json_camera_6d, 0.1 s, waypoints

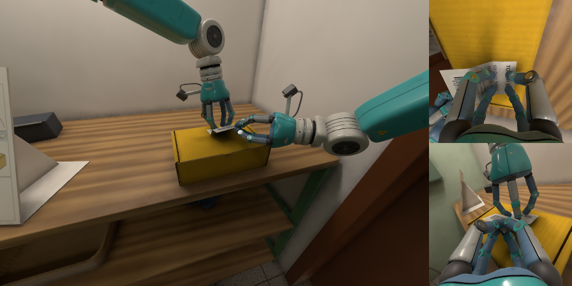R 64 -40 370, -93 -11 35, 24 53 81, 0, tips 0 -6 122, 7 0 123, 0 6 122, -6 0 123. L 15 -53 432, 17 89 43, -87 -7 48, 27, tips 0 21 123, 20 0 123, 0 -20 123, -20 0 123. Base. Head 13 33. Camera 1142, 0 -84 -55
{"right": {"position": [0.064, -0.040, 0.370], "rotation": [0.272, -0.841, 0.468, 0.242, 0.530, 0.813], "gripper": 0.000, "thumb": [0.000, -0.006, 0.122], "index": [0.007, 0.000, 0.123], "middle": [0.000, 0.006, 0.122], "ring": [-0.006, 0.000, 0.123]}, "left": {"position": [0.015, -0.053, 0.432], "rotation": [-0.456, 0.454, -0.765, -0.875, -0.069, 0.480], "gripper": 0.027, "thumb": [0.000, 0.021, 0.123], "index": [0.020, 0.000, 0.123], "middle": [0.000, -0.020, 0.123], "ring": [-0.020, 0.000, 0.123]}, "base": [0.000, 0.000, 0.000], "head": [0.232, 0.575]}

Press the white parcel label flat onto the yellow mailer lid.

{"right": {"position": [0.063, -0.041, 0.369], "rotation": [0.272, -0.841, 0.467, 0.242, 0.530, 0.813], "gripper": 0.000, "thumb": [0.002, 0.010, 0.111], "index": [-0.009, 0.002, 0.112], "middle": [0.000, -0.016, 0.106], "ring": [0.023, 0.003, 0.099]}, "left": {"position": [0.014, -0.046, 0.437], "rotation": [-0.456, 0.456, -0.765, -0.874, -0.068, 0.480], "gripper": 0.027, "thumb": [0.000, 0.021, 0.123], "index": [0.021, 0.000, 0.123], "middle": [0.000, -0.020, 0.123], "ring": [-0.020, 0.000, 0.123]}, "base": [0.000, 0.000, 0.000], "head": [0.232, 0.575]}
